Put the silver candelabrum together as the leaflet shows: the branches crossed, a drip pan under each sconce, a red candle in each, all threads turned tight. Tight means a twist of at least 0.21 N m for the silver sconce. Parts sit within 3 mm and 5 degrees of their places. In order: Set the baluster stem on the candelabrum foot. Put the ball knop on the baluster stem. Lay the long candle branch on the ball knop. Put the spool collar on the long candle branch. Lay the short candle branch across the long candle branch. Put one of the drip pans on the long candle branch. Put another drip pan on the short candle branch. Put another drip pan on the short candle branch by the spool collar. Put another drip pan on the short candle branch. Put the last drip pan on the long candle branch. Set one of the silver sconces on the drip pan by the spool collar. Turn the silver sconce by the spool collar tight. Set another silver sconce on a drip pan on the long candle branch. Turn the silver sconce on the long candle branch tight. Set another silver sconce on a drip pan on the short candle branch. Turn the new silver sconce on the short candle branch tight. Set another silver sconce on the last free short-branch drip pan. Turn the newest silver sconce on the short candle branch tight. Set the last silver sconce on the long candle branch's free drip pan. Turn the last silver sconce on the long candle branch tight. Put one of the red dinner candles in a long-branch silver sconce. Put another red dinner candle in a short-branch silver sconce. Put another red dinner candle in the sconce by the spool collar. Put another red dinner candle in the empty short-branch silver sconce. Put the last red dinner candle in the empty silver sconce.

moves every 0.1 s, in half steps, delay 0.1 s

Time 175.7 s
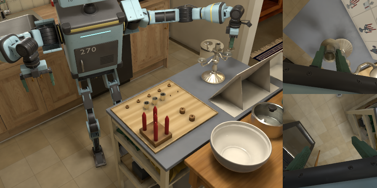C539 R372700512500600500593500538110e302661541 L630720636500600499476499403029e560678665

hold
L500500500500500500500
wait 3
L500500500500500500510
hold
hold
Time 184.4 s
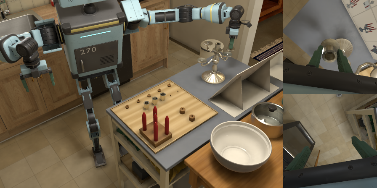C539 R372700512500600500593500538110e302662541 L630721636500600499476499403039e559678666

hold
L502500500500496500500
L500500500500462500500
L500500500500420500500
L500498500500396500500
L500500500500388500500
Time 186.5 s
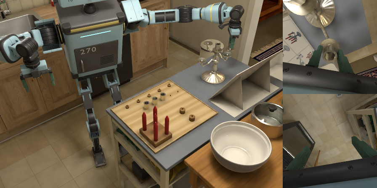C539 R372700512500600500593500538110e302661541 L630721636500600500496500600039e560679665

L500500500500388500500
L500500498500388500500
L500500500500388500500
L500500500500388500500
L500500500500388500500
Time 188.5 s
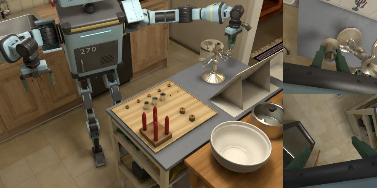C539 R372700512500600500593500538110e302661541 L630720636500600499413499451029e560679665

L500500500500610500500
L500500500500612500500
L500500500500612500500
L500500500500612500500
L498500500500612500500
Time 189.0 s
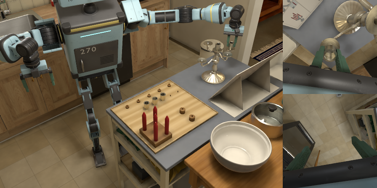C539 R372700512500600500593500538110e302661541 L630720636500600499413500550029e560679665

L498502500500612500500
L498502500500612500500
L498502500500612500500
L498502500500612500500
L498502500500614500500
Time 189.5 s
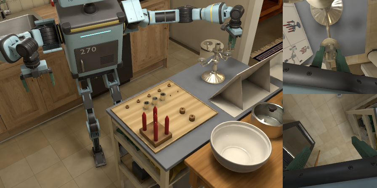C539 R372700512500600500593500538110e302661541 L630721636500600499499501600029e560679665

L498502500500612500500
L498502500500612500500
L498502500500612500500
L498502502500612500500
L498502502500612500500
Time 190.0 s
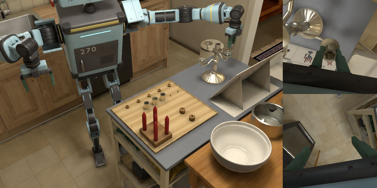C539 R372700512500600500593500538110e302661541 L630721636500600499586500551029e559679665

L498502502502612500500
L500502502502612500500
L500502502502612500500
L500502502500612500500
L500502502500612500500
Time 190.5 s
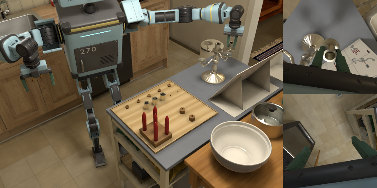C539 R372700512500600500593500538110e302661541 L630721636500600499592500461029e560679665

L500502502500612500500
L500502502500612500500
L500502502500612500500e498492506
L500502500500606500500
L500502500500594500500
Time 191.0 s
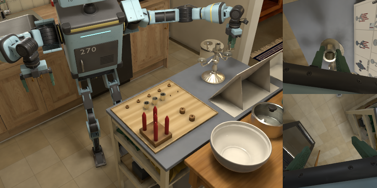C539 R372700512500600501593500538110e302661541 L630721636500600499513499401029e560679665

L500502500500562498500
L500502500500526500500
hold
hold
L500502500500498500510
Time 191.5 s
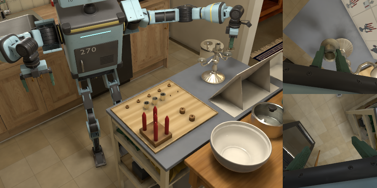C539 R372700512500600500593500538110e302662541 L630721636500600499476499403029e559678666

hold
hold
hold
L500498500500498500500
L500500500500464500500
L500500500500418500500
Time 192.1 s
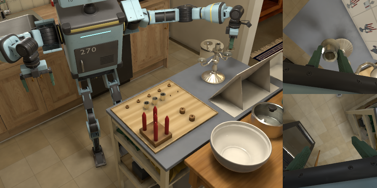C539 R372700512500600500593500538110e302662541 L630721636500600499480499402039e559678666

L500500500500394500500
L500500500500388500500
L500500500500388500500
L500500500500388500500
L500500500500388500500
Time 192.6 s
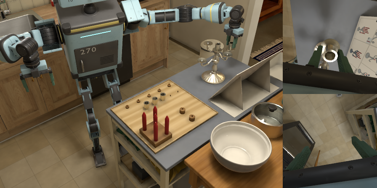C539 R372700512500600500593500538110e302662541 L630721636500600499562499422039e559679666

L500500500500388500500
L500500500500388500500
L500500500500388500500
L500500500500388500500
L500500500500388500500
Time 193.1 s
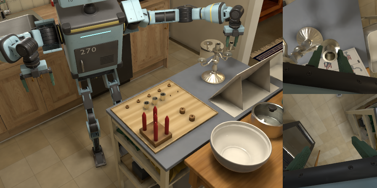C539 R372700512500600500593500538110e302662541 L630721636500600499597500525039e559679666

L500500500500388500500
L500500500500386500500
L500502500500386500500e500496500
L500500500500388500500
L500498502500388500500
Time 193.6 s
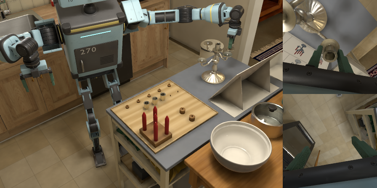C539 R372700512500600500593500538110e302661541 L630721636500600500527500596039e559679665

L500502500500388500500
L500500500500388500500
L500500500500388500500
L500500500500388500500
L500500500498388500500
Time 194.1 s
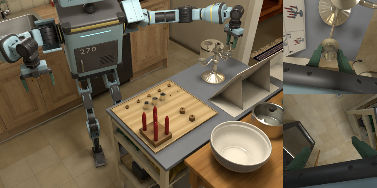C539 R372700512500600500593500538110e302661541 L630721636500600500430500572039e560680664

L500500500500388500500
L500500500500388500500
L500502498500390500500e498492506
L500500500500390498500
L500498500500394500500
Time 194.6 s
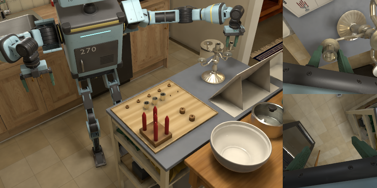C539 R372700512500600500593500538110e302662541 L630721636500600499403499477039e559679666

L500498500500406500500
L500502498500438500500
hold
L500500500500496500500
L500498500500500500461
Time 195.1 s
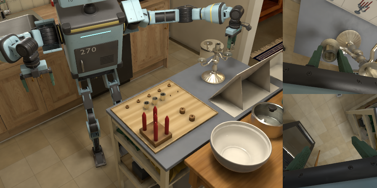C539 R372700512500600500593500538110e302662541 L630721636500600499431499428039e560679665

L500500500
hold
hold
L500500500500504500500
L500502500500538500500
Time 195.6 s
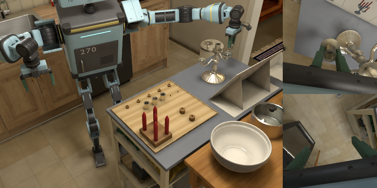C539 R372700512500600500593500538110e302662541 L630721636500600499431499428029e560679665

L500502500500582500500
L500502500500606500500
L500502500500612500500
L500502500500612500500
L500502500500612500500
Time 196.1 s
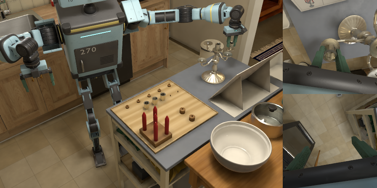C539 R372700512500600500593500538110e302662541 L630721636500600499400500500029e560679665

L500502500500612500500
L500502500500612500500
L500502500500612500500
L500502500500612500500
L500502500500612500500
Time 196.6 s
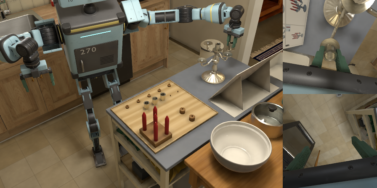C539 R372700512500600500593500538110e302662541 L630721636500600499441501581029e560679665

L500502500500612500500
L500502500500614500500
L500502500500614500500
L500502500500612500500
L500502500500612500500
